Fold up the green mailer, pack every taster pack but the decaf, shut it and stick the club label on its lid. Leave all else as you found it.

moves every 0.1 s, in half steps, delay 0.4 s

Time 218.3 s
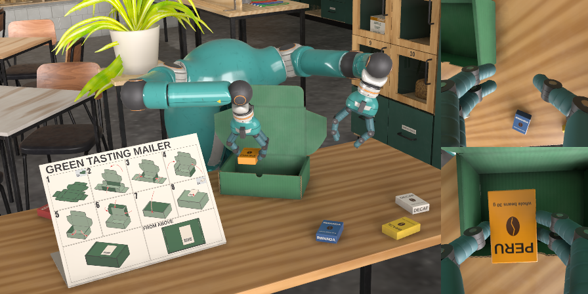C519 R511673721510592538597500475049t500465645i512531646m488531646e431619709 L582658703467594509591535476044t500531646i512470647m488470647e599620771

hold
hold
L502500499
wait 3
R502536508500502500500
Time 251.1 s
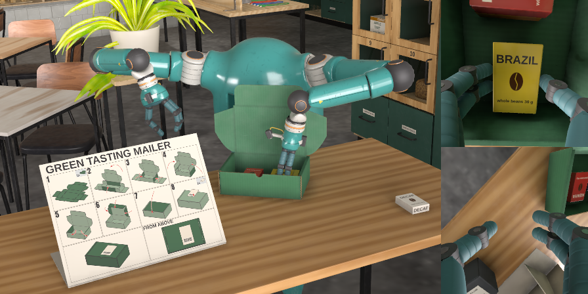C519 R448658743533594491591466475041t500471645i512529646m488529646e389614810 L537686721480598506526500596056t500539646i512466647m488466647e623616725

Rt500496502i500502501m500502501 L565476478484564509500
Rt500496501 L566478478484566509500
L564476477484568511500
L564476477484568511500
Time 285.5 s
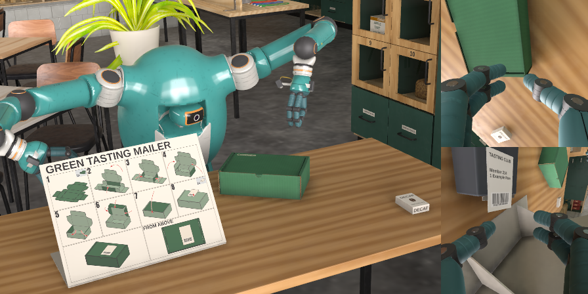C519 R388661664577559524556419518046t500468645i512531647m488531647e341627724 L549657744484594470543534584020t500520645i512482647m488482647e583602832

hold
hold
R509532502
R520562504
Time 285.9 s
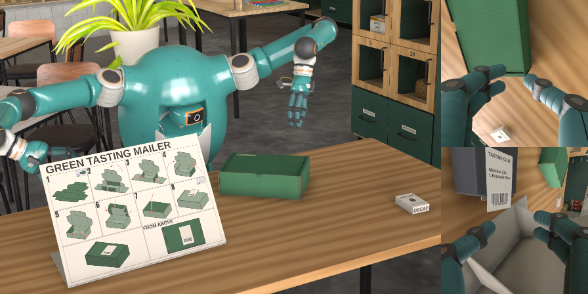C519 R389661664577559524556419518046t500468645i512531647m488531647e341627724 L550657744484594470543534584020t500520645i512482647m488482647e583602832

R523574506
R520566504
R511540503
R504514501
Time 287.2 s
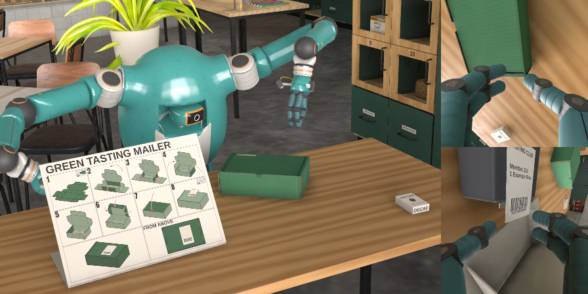C519 R396679666577559524556419518039t500472646i512527647m488527647e340635725 L550657744484594470543534584020t500520645i512482647m488482647e583602832

Rt500505500i500495500m500495500
Rt500505500i500495500m500495500
Rt500505500i500495500m500495500
Rt500505500i500495500m500495500
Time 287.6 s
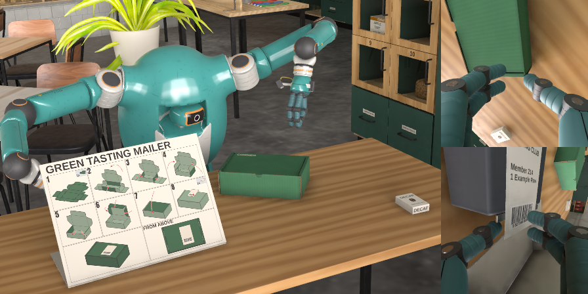C519 R401683668577559524556419518027t500477645i512522647m488522647e340635725 L550657744484594470543534584020t500520645i512482647m488482647e583602832

Rt500505500i500495500m500495500
Rt500505500i500495500m500495500
Rt500505500i500495500m500495500
Rt500505500i500495500m500495500
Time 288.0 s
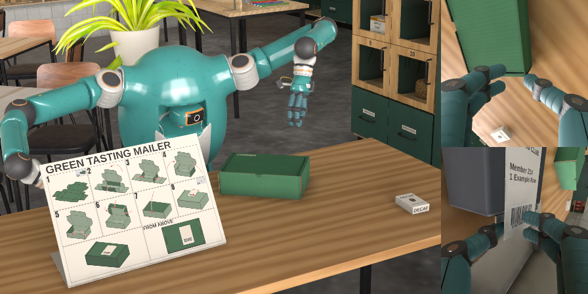C519 R402683668577559524556419518016t500483645i512516647m488516647e340635725 L550657744484594470543534584020t500520645i512482647m488482647e583602832

Rt500505500i500495500m500495500
Rt500505500i500495500m500495500
Rt500502499i500498499m500499499
Rt500505497i500495497m500496498
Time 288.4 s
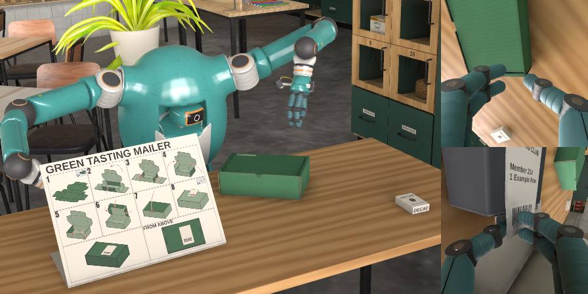C519 R402683668577559524556419518004t500489645i512511647m488511647e340635725 L550657744484594470543534584020t500520645i512482647m488482647e583602832

Rt500509495i500492496m500494496
Rt500510495i500491496m500493497
Rm500493497
hold
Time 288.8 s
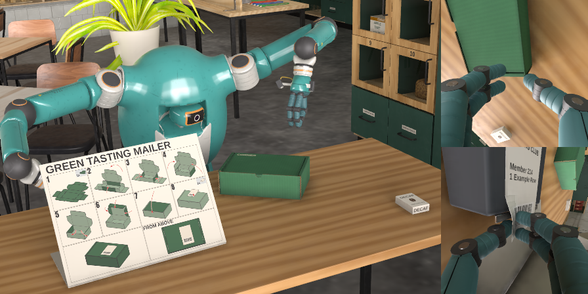C519 R401683668577559524556419518000t500492646i512509647m488508647e340635725 L550657744484594470543534584020t500520645i512482647m488482647e583602832

hold
Ri500491496
hold
hold
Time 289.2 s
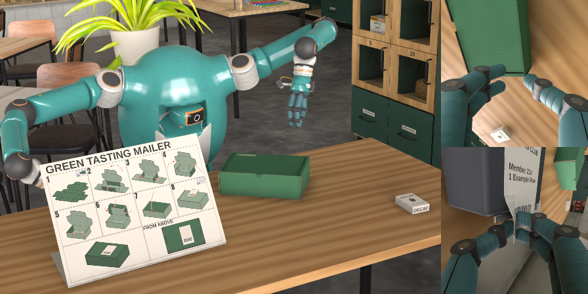C519 R402683668577559524556419518000t500494645i512509647m488507646e340635725 L550657744484594470543534584020t500520645i512482647m488482647e583602832

R497474505
R497450509
R495434518
R495430525
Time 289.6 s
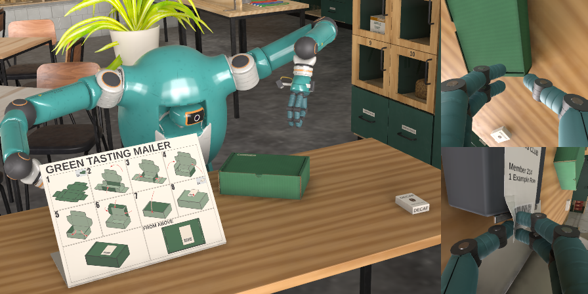C519 R402683668577559524556419517000t500494644i512509646m488507646e340635725 L550657744484594470543534584020t500520645i512482647m488482647e583602832

R502420529
R513416529
R544436535499504498500
R576466538501508498500e491472517
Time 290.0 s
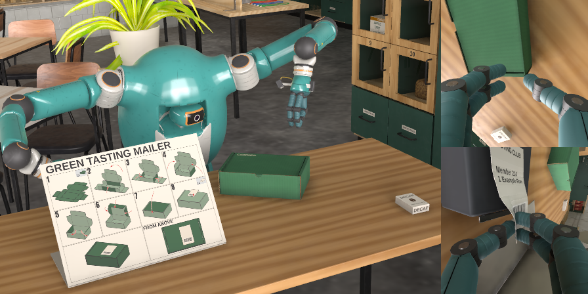C519 R401673671577559524556419517000t500494644i512507646m488507646e336628729 L550657744484594470543534584020t500520645i512482647m488482647e583602832

R596488540501508498500
R601498538501508498500
R599506537501510498500
R601506536499512498500
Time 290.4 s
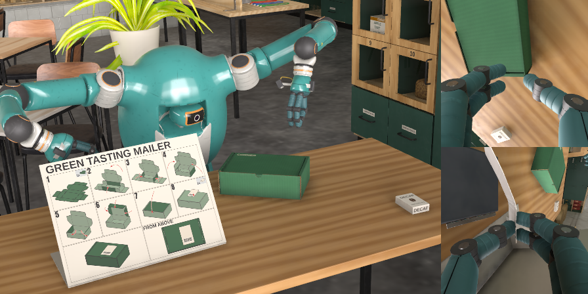C519 R407658678578559522556419517000t500494644i512507646m488507646e333621733 L550657744484594470543534584020t500520645i512482647m488482647e583602832

R601504536499510498500
R601504538499510498500e523506472
R601504538501510498500e528504467
R599504537501510496500e533504465 L498502501500504500500
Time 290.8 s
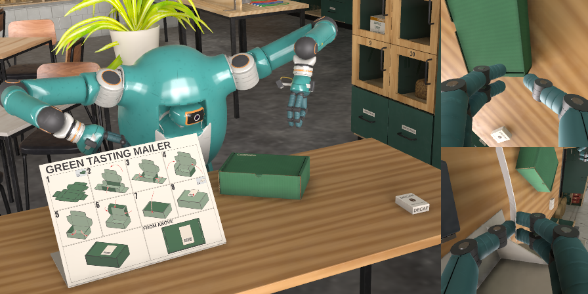C519 R429658685580558517556418512000t500494644i512507646m488507646e334622732 L550657744484594470543534584020t500520645i512482647m488482647e583602832

R601506538499510498500i500493498m500492497 L489502503503524495500
R601502536499512498500 L479500506505544488500
R601506536501512498500 L471504509506556486500
R599506537501510498500 L467504510506562486500
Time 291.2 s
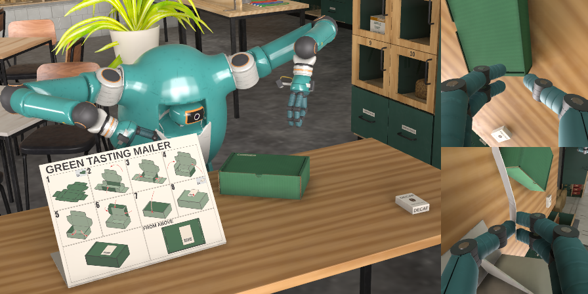C519 R451659693582557512556418508000t500494644i512507646m488507646e340623725 L550657744484594470543534583021t500520645i512482647m488482647e583602832

R601504538499510498500e580480453 L467504508508566485500
R599504537499510498500e589478456 L467506508508564485500
R599504537499510498500e592492460 L467504508508564485500
R599506537501512498500e597520462 L467504510507564483500
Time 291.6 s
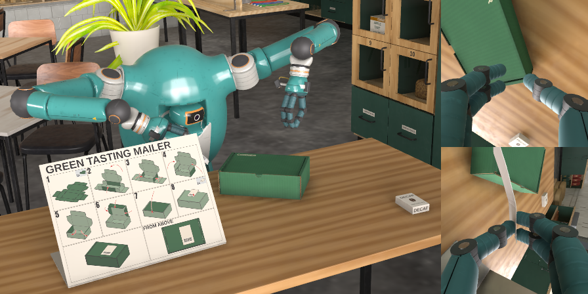C519 R473660701583555505555417503000t500494644i512507646m488507646e354623714 L545658745484596478571526565021t500520645i512482647m488482647e586605825

R601504536501512498500e607536468 L467506510506564484500
R600504535501512498500e610540475 L466506510506564486500
R591502531499512498500 L469504509507558488500
R577502527499510498500 L473504508507550488500
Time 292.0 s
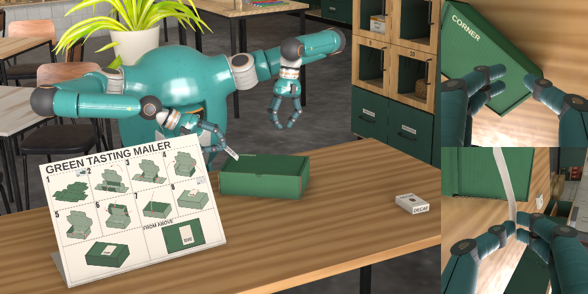C519 R494661709584554499554416500000t500494644i512507646m488506646e374622706 L537659748488599491596513525021t500520645i512482647m488482647e588612811

R544500516 L485502505504530493500
hold
R500500500
hold
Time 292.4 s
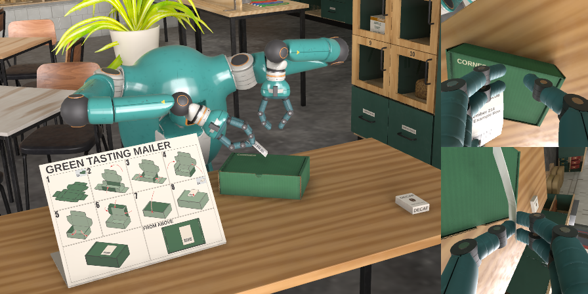C519 R515662717584553493553415496000t500494644i512507646m488506646e395629702 L531660750497600499598502481021t500520645i512482647m488482647e587616798

L500500500
hold
Rt500504498i500497498m500496498 L498502494
Rt500501500i500499500m500499500 L497508484e495502485
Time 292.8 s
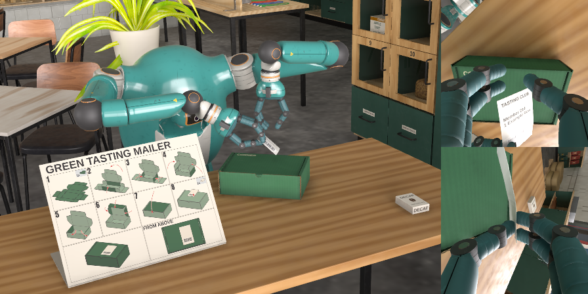C519 R518662718585553492552415495000t500494644i512507646m488506646e397630702 L529660750500600500596500473021t500520645i512482647m488482647e587617796

R498506501501500502500t500499500i500502500m500502500 L497512476e496508478
R496522501t500497500i500503500m500503500 L496512472e494510475
R494534502501500502500t500496500i500504500m500504500 L498512471
R494538502501500502500t500491500i500508500m500508500 L498510471
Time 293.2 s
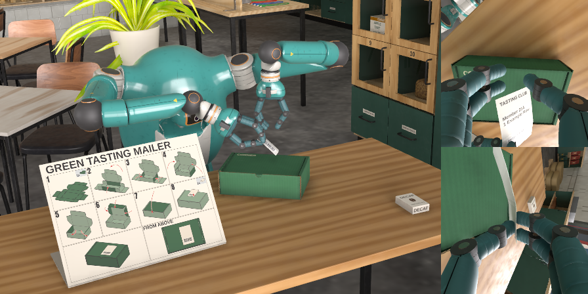C519 R518662718585553492552415495000t500493645i512507646m488507646e397630702 L529660749500600500596500473021t500520645i512482647m488482647e587617795

R490538501500500506500t500488500i500509500m500509500 L498512473
R484536501502500512500t500488500 L496512474
R480530502501500516500t500490500 L496512474
R482528503501500516500 L496512474
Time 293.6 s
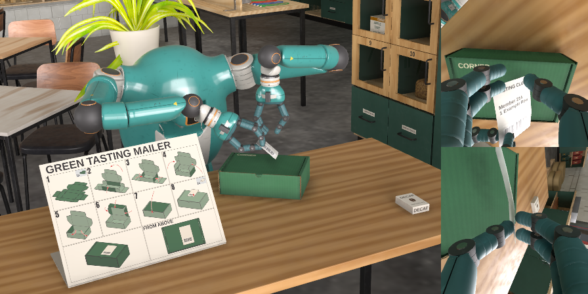C519 R517667718584554492554416495003t500490645i512510646m488510646e397634702 L529663743500600500596500473021t500520645i512482647m488482647e586619790

R488522502502500512500 L498508480
Rt500500501
Rt500501501
Rt500502501
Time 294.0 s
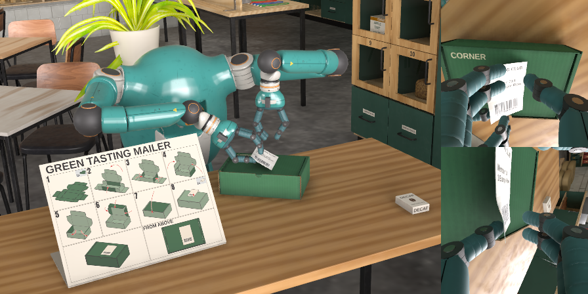C519 R514674718579561492561421494024t500477645i512518646m488518646e397633702 L528665738500600500596500473021t500520645i512482647m488482647e584622785

Rt500503500 L500500500
R500500500t500503500
Rt500503500
Rt500503500
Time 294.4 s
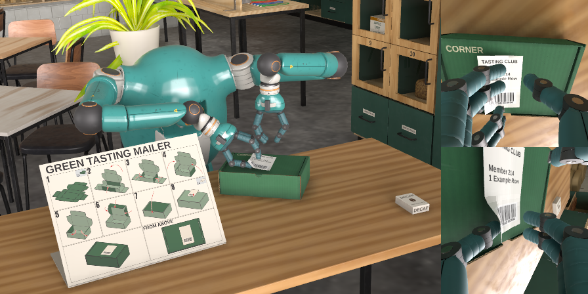C519 R513677719576564492564423494025t500476646i512519646m488518646e397633702 L528666736500600500596500473021t500520645i512482647m488482647e584623784

hold
Rt500502500
hold
hold
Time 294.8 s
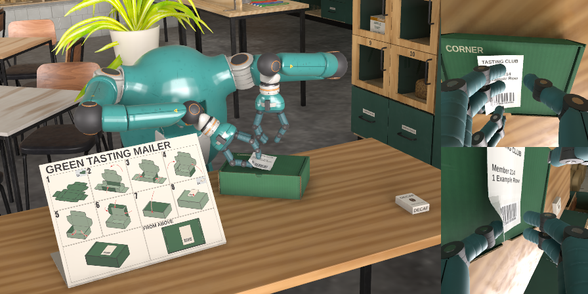C519 R513677719576564492564423494022t500479646i512519646m488518646e397633702 L528666736500600500596500473021t500520645i512482647m488482647e584623784

hold
L491522490
L482544480500498500500
Rt500499499 L479552477
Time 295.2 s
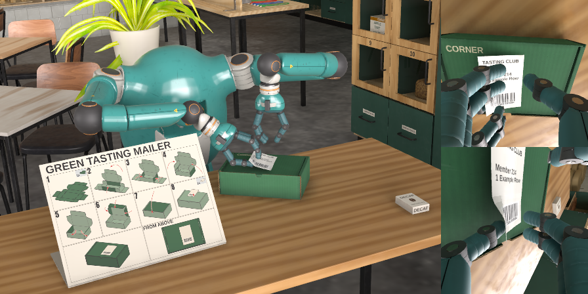C519 R513677719576564492564423494020t500481646i512519646m488518646e397633702 L528666736500600500596500473021t500520645i512482647m488482647e584623784

L482548482
L489540491
Rt500499500 L497532497
L500518500
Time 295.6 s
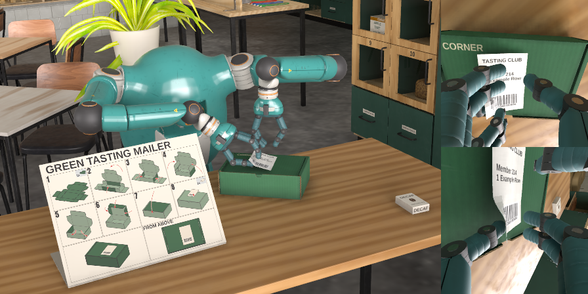C519 R513677719576564492564423494020t500482646i512519646m488518646e397633702 L525672733500600500596500474021t500520645i512482647m488482647e582627780

L501510502
hold
Rt500502500
hold
